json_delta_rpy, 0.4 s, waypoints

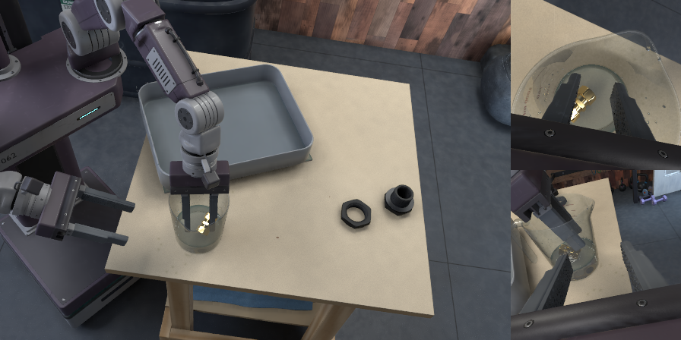R 498 -46 138, 68 63 -38, 68 -73 0, 60. L 571 80 79, 25 -21 -94, -64 -77 0, 39. Camera 938 -251 978, -35 47 -81, 70 70 10

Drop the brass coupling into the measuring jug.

{"right": {"position": {"x": 0.3, "y": 0.0, "z": -0.2}, "rotation": {"roll": -0.1, "pitch": 0.0, "yaw": 0.0}}, "left": {"position": {"x": 0.2, "y": -0.6, "z": 3.9}, "rotation": {"roll": -0.4, "pitch": 0.1, "yaw": 0.0}}}
